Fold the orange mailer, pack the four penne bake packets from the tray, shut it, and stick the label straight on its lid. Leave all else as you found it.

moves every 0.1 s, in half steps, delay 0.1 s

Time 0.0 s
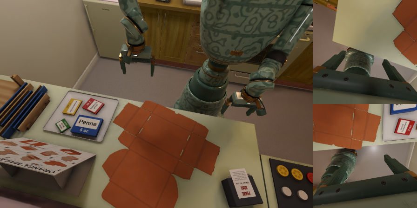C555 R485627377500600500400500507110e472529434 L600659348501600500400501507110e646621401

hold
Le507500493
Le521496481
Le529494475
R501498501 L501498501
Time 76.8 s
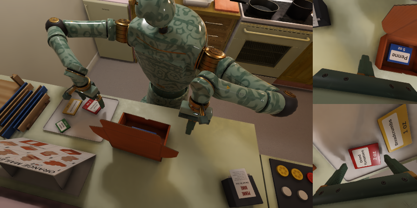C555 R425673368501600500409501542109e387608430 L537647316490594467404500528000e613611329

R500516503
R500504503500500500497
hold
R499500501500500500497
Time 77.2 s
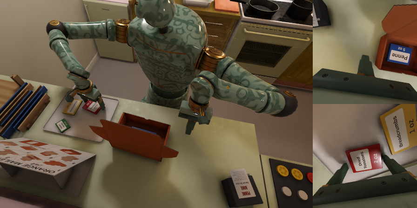C555 R425677368500600500409500541103e387611430 L537647316490594467404500528000e613611329

hold
R500498500500500500497
hold
R500498500500500500497
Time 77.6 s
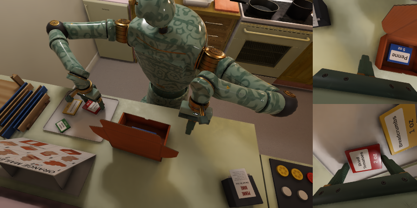C555 R424677368500600500409500541097e387611430 L537647316490594467404500528000e613611329

hold
R501500501500500500497
hold
R501498501500500500497
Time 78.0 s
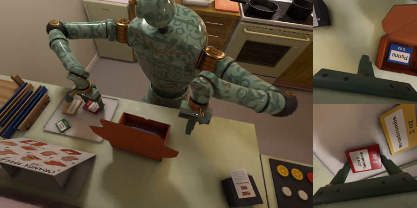C555 R424677368500600500409500541091e387611430 L537647316490594467404500528000e613611329

hold
R500486500500500500497
R503462500
R511434494
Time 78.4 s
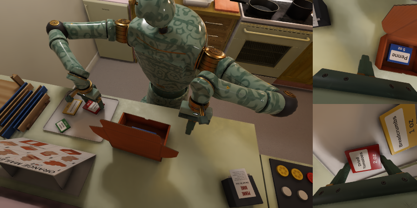C555 R424676368500600500409500541089e387609430 L537647316490594467404500528000e613611329

R524412484500498500500
R543412469500494500500
R563428458500494500500
R577456449500494500500
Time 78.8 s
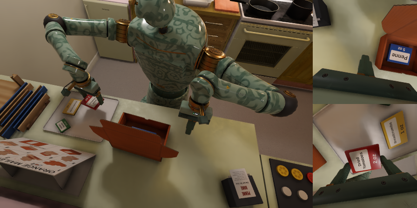C555 R431659364500600500408500539088e392599423 L537646316490594466404500528000e613611329

R586478441500494500500
R589494439500494500500
R591498437
R592500439499496499500
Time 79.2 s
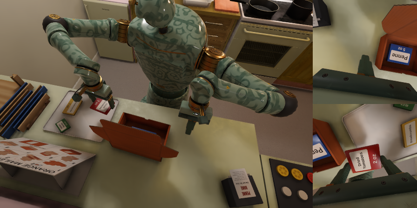C555 R447655353500600500407500536089e400595409 L537647316490594466404500528000e613611329

R592498439497494500500
R591498437497494500500
R591498437499494499500
R591500437499494499500
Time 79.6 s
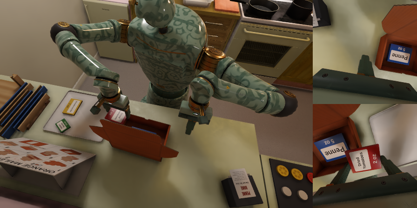C555 R468655338500600500405500532089e420594389 L537647316490594466404500528000e613611329

R591502437499494499500
R578524444497496500500
R558556459497498500500
R533574477
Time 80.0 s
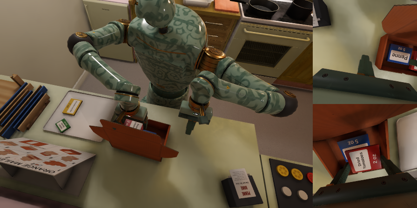C555 R484656328500600501404500529089e434596381 L537647316490594466404500528000e613611329

R513566490
R500548497 L500498503
R499534501
R499522501500500500521
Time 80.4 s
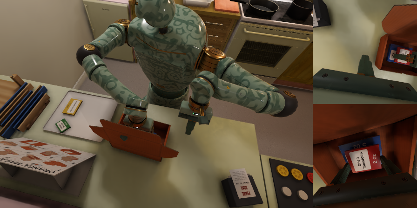C555 R489671324500600500404500528089e438606377 L537647316490594467404500528000e613611329

hold
hold
hold
hold
hold
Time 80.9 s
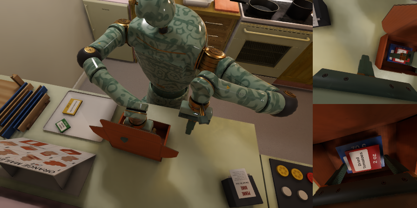C555 R489673324500600500404500528110e438607377 L537647316490594467404500528000e613611329

R500486500
R501462501500498500500
R501434501
R499410501
